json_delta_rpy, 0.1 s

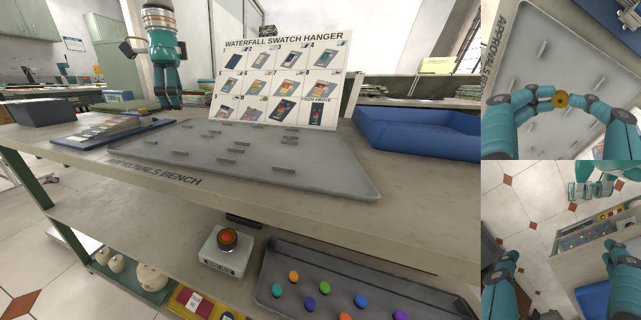R 286 -240 257, 0 -1 -100, 0 100 -1, 126, tips 0 -75 146, 12 74 147, -12 74 147. L 353 440 72, 0 -1 -100, 64 77 -1, 16, tips 0 18 128, 12 -15 130, -12 -15 130. Base. Camera 161 61 138, 66 60 -45, 67 -74 0

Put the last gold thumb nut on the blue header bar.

{"left": {"position": {"x": -3.2, "y": 19.0, "z": 0.3}, "rotation": {"roll": 0.0, "pitch": -0.1, "yaw": 8.6}, "grip": 0.01}}
